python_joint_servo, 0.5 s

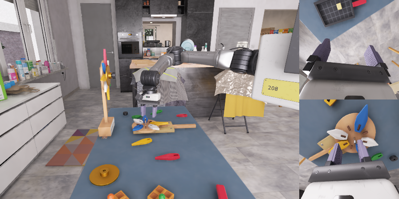R joints 105 74 -120 111 -91 67 -7, 458 -418 844, 10 8 -99, 68 -74 1, 44. L joints 86 54 -63 110 -79 95 -10, 488 235 1048, 10 -30 -95, -93 -37 2, 94. Torso joints 224. Base. Camera 857 248 1159, -49 -82 -30, -85 52 -1
right.servo_j([1.841, 1.300, -2.086, 1.930, -1.584, 1.177, -0.130])
right.gripper.move(0.044)
left.servo_j([1.510, 0.942, -1.103, 1.928, -1.378, 1.662, -0.173])
left.gripper.move(0.094)
torso.move(0.224)
base.move(0.000, 0.000, 0.000)

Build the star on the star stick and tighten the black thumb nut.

right.servo_j([1.781, 1.204, -2.039, 2.045, -1.761, 1.055, 0.487])
